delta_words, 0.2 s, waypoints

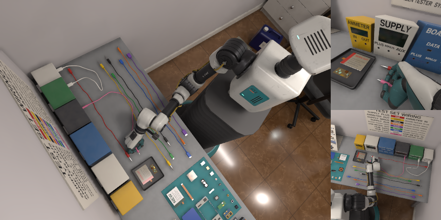R 57 1123 123, 24 91 -35, -82 0 -57, 0, tips 18 36 105, 19 55 107, 7 43 69, -10 40 61, -21 40 55. Base. Camera 1118, 18 94 30, 98 -18 0

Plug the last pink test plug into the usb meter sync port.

R left 4 up 24 away 6 tipaway 0t501510496i501491496m500500496r500501496l500500497 B500500500
